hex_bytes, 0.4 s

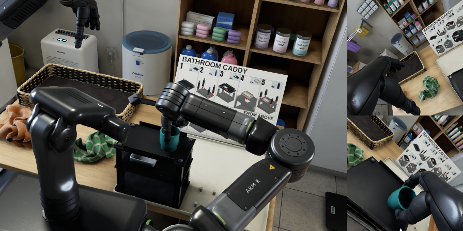R 35 745 911, 1 100 0, 14 0 99, 50, tips 15 15 124, 24 80 125, 6 81 125, -10 43 56, -22 42 51. L -203 472 985, 0 100 0, -23 0 -97, 96, tips 15 12 123, 21 -106 124, 4 -106 125, -13 -107 122, -28 -104 102. Base. Camera 996, 4 59 80, 100 -6 0

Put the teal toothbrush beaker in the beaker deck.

80380487C800800800A06800800800800800800800800800800800800800800800800800800800800800000800800800800800800800800800800800800800800800800800800
